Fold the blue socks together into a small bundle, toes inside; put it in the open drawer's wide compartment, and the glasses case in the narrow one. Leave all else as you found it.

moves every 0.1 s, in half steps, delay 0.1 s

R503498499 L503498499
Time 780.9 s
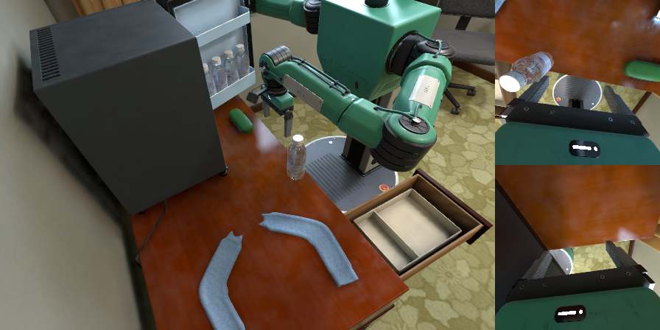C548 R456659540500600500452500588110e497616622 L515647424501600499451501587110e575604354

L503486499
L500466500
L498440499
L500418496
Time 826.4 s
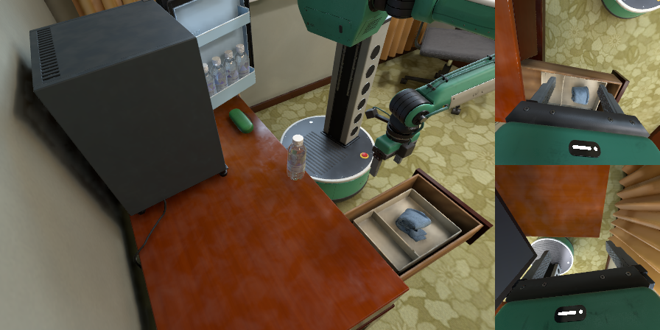C548 R438628567500600500439500579110e466586655 L588662390501600500589500547084e675583409

L424486580e434492463
L422488579e422494463
L420488578e414492466
L420490575502500501500e407492467
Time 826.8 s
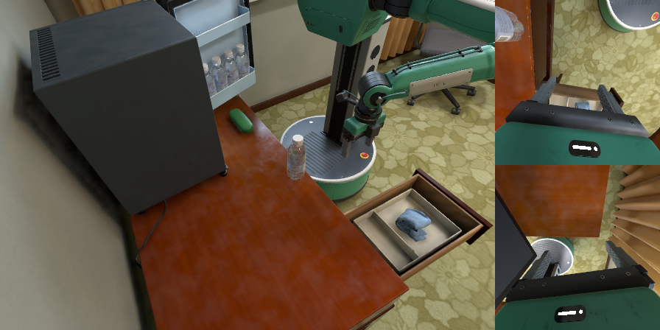C548 R438629567500600500439500579110e466586655 L570659407500600500588500547084e659582402

L418492574e396494470
L417494571e389494475
L416494569
L413496567502498501500
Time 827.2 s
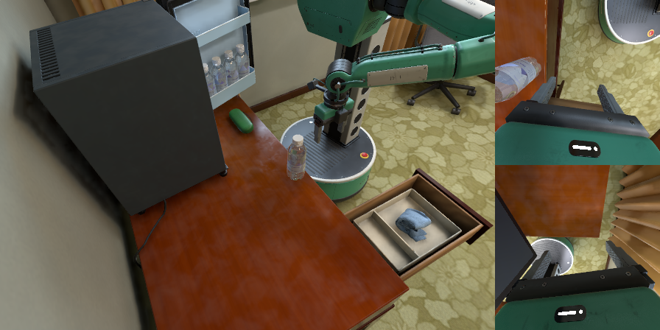C548 R438628567500600500439500579110e466586655 L552658423500600500588500547084e635580396

L413498567
L412498564e384498502
L411498561e381498512
L410500559e387502517
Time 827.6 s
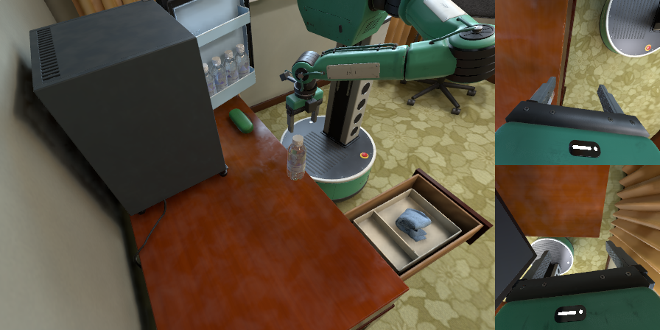C548 R438628567500600500439500579110e466585655 L532657437500600500588500548084e609580396

L408502558e390508523
L408502558499498502500e394508530
L411502557e397508536
L409500556e402508541
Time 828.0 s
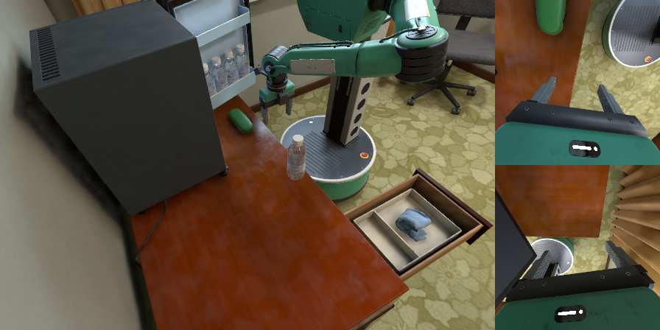C548 R438629567500600500439500579110e466586655 L511658449500600500588500548084e585582402

L409500556502498501500e401510550
L412502555e412512551
L418502552e417512554
Re497500496 L436502539
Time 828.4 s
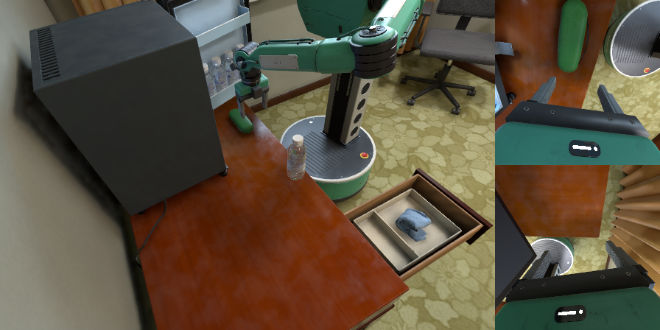C548 R438629567500600500439500579110e466587655 L491658462501600501587499549084e565583413

L459500526
L483498511
L498500504
hold
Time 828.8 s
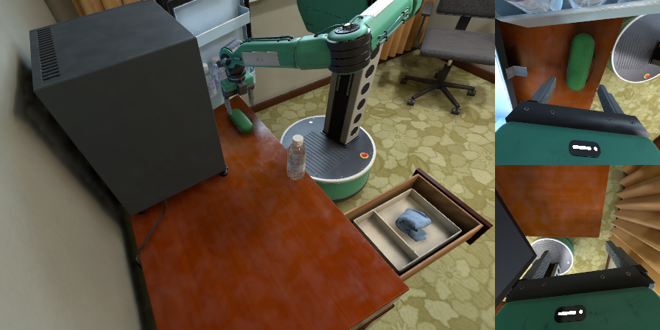C548 R438629567500600500439500579110e466586655 L483659466501600500587499549084e560584418

hold
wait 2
L504498497
hold
L504498497
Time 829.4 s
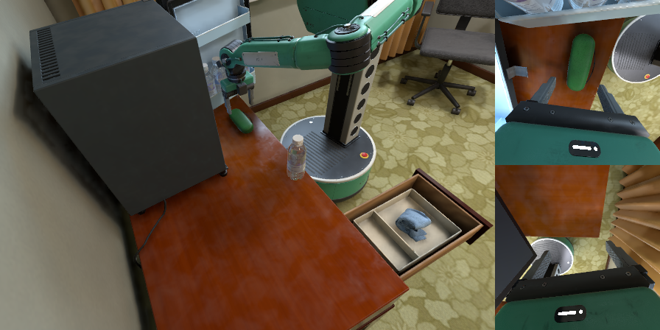C548 R438629567500600500439500579110e466586655 L483659466500600501587500549084e560584417

hold
hold
hold
L506514497
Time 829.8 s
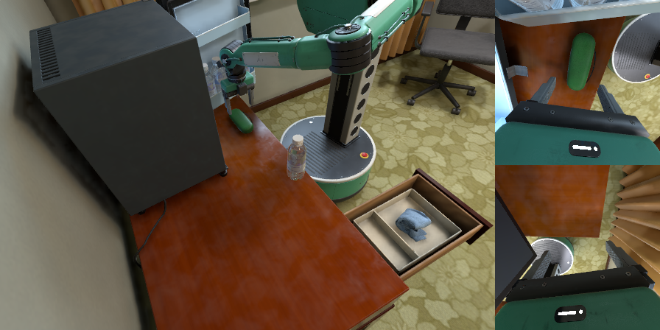C548 R438629567500600500439500579110e466586655 L483659466500600501587500549084e560584417

L509532491
L512548486500502500500
L514556487
L512552490499502502500
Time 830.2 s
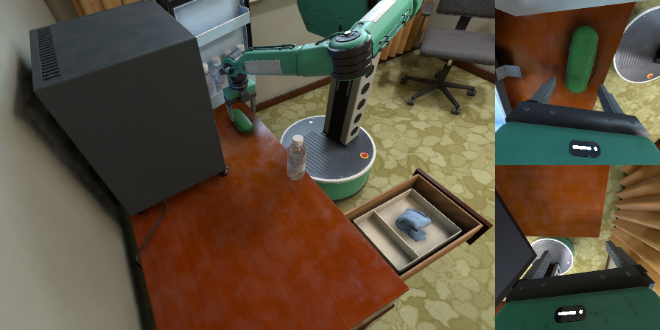C548 R438629567500600500439500579110e466586655 L485669464500600501588499548084e561590416

L507544495
L503534499
L504528502500500500488
L502516501
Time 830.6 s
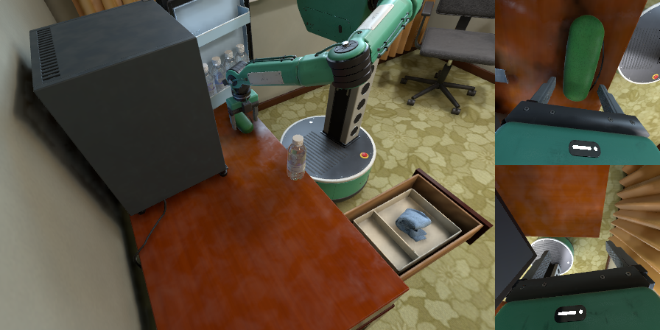C548 R438629567500600500439500579110e466586655 L485677463500600500588500548073e562594417

L503504499500500500486
L503500499
L503500499500500500487
L502500501
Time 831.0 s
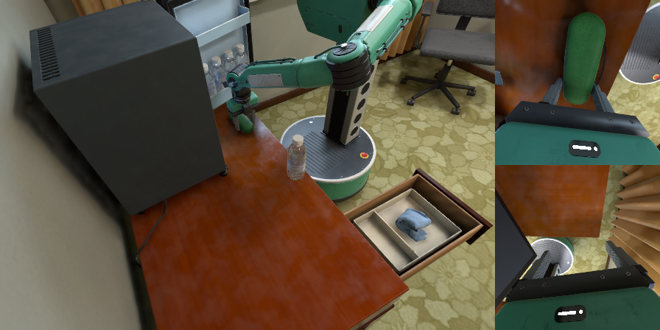C548 R438629567500600500439500579110e466586655 L485678463500600500588500548056e561595417

L502500501
hold
hold
L508480498
L517456493e512472486
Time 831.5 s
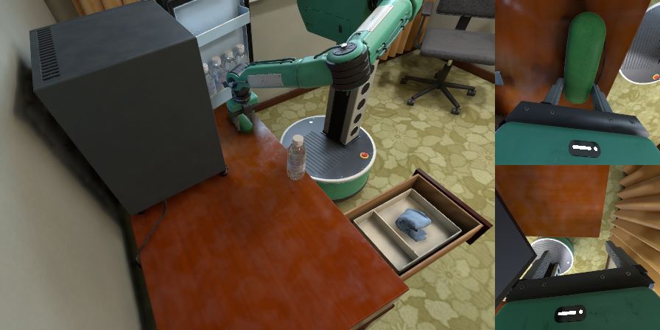C548 R438629567500600500439500579110e466586655 L485678463501600500588500548055e562594417

L531430485e527454474
L550422474e546456463
L571438465e567466454
L587462455e580474452
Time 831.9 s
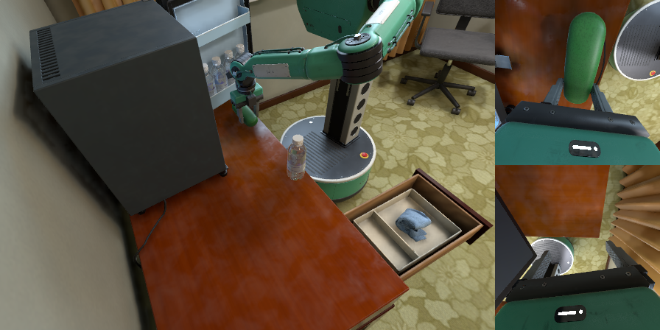C548 R438628567500600500439500579110e466586655 L493664459500600500588500548055e572585409

L596482451e588484454
L599490450e593488457
L601496450e602494461
L600494449e605494468
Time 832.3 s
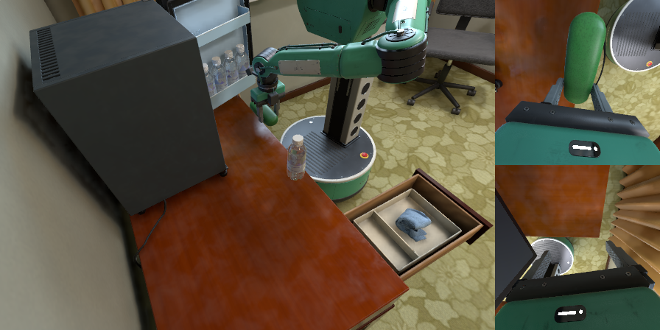C548 R438629567500600500439500579110e466586655 L514660449500600500588500548055e594582399

L599494450e607496473
L600496449e612494480
L597498445e610494488
L593496440498500499500
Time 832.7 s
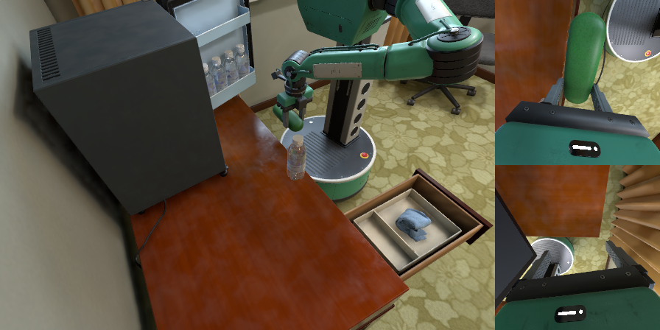C548 R438629567500600500439500579110e466586655 L536660437500600500588500548055e619581395

L589498434496500498500
L585500429496500498500
L580500422495500497500
L574502419493500496500e584496517
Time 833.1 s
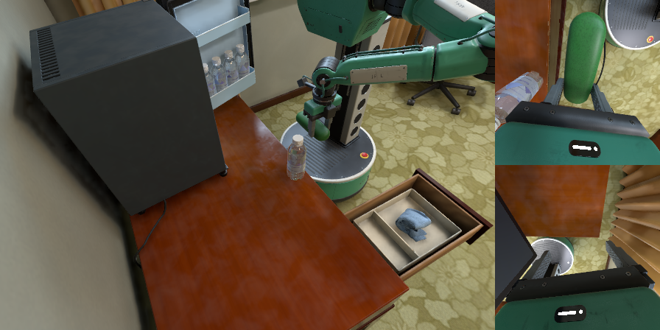C548 R438628567500600500439500579110e466586655 L555660423501600498588500548055e643581397

L568504414493500496500
L562504408491500495500
L558504404489500494500
L552506401489500494500
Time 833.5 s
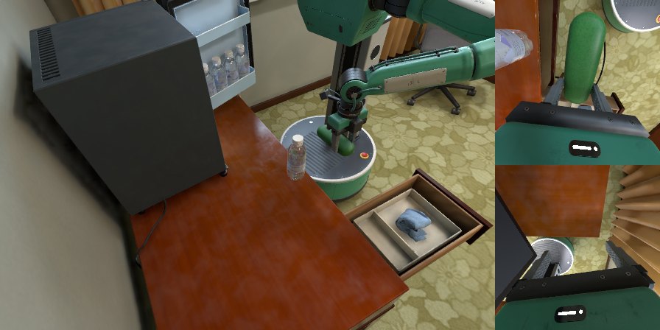C548 R438629567500600500439500579110e466586655 L569661403504600493588500547055e658582401

L544506399489500494500
L539506396489500494500
L537508395488500493500
Re496500495 L536508397488502493500e502496501
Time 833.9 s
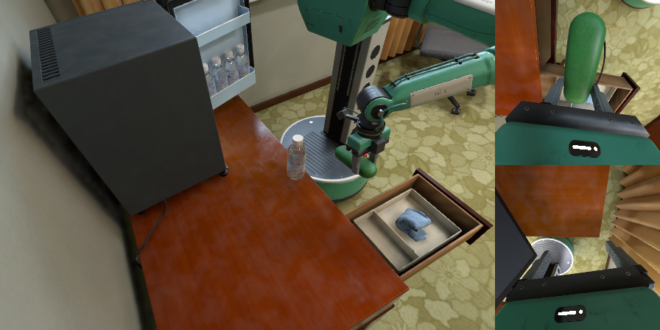C548 R438628567500600500439500579110e466586655 L579663381508599486588499547055e663583403

L537506395487502495500e498494499
L536506397488500496500
L536516402489500494500
L533526409489500494500
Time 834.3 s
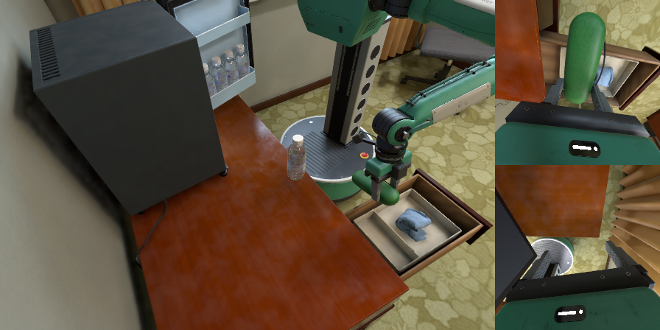C548 R438628567500600500439500579110e466586655 L587665358512597478588499547055e662582403

L526542421492500498500
L520554436496502500500
L515552458
L508540477497500501500
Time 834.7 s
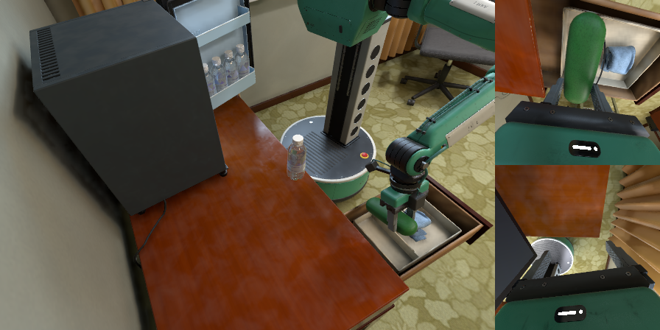C548 R438628567500600500439500579110e466586655 L593676342514595474589499546055e657585401

L503520490
hold
hold
hold
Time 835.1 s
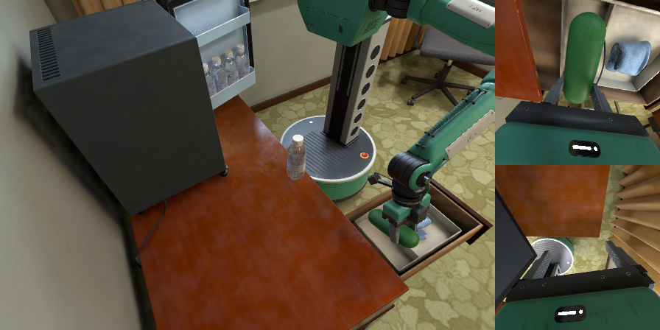C548 R438628567500600500439500579110e466586655 L594680339514595473588500547055e656586401

hold
hold
L498498504
L497498505
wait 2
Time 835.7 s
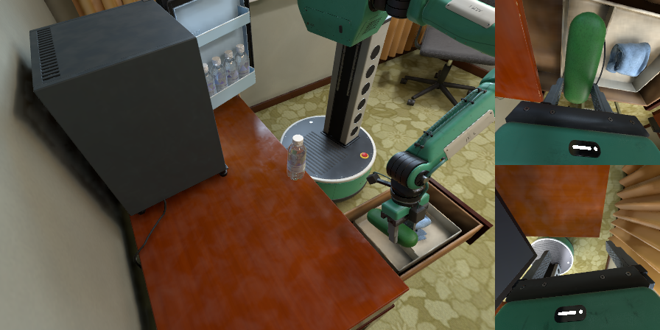C548 R438628567500600500439500579110e466586655 L593680340514595473588500547055e656586401

hold
L499518502e483500493
L499540502
L500546500
L501546503
